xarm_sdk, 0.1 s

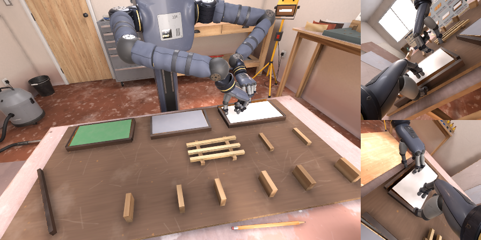R 575 91 69, 0 -6 -100, 5 100 -6, 35, tips 15 22 125, 24 72 126, 6 72 125, -10 40 66, -21 39 59. L 498 212 37, 40 -10 -91, -89 21 -41, 32, tips 15 -24 124, 24 -71 125, 6 -71 126, -10 -40 66, -21 -39 60. Base. Camera 1025 -285 482, -74 24 -63, 36 93 -6
right.set_servo_cartesian([575.1, 90.9, 68.7, -176.4, 0.2, 177.0])
right.set_gripper_position(313)
right.move_thumb(15.0, 21.7, 124.6)
right.move_index(23.6, 72.0, 125.8)
right.move_middle(5.9, 72.1, 125.0)
right.move_ring(-10.0, 39.9, 65.9)
right.move_little(-21.4, 38.7, 59.3)
left.set_servo_cartesian([498.5, 211.8, 37.3, -155.5, 0.0, -103.4])
left.set_gripper_position(286)
left.move_thumb(15.1, -24.0, 123.8)
left.move_index(23.9, -71.2, 125.2)
left.move_middle(6.3, -71.4, 125.6)
left.move_ring(-9.8, -40.4, 66.0)
left.move_little(-21.1, -39.4, 59.6)
base.move(0.0, 0.0, 0.0)

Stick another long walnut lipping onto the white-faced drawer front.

right.set_servo_cartesian([575.8, 90.7, 68.3, -176.4, 0.2, 176.9])
right.set_gripper_position(318)
right.move_thumb(15.1, 22.0, 124.0)
right.move_index(23.7, 72.5, 125.0)
right.move_middle(5.9, 72.3, 125.0)
right.move_little(-21.2, 38.6, 59.3)
left.set_servo_cartesian([496.6, 212.5, 37.5, -154.9, 0.0, -103.4])
left.set_gripper_position(203)
left.move_thumb(17.4, -33.8, 121.6)
left.move_index(23.8, -71.3, 125.2)
left.move_middle(6.3, -71.5, 125.6)
left.move_ring(-9.9, -40.8, 66.0)
left.move_little(-20.6, -39.4, 59.1)
base.move(0.1, 0.0, 0.0)
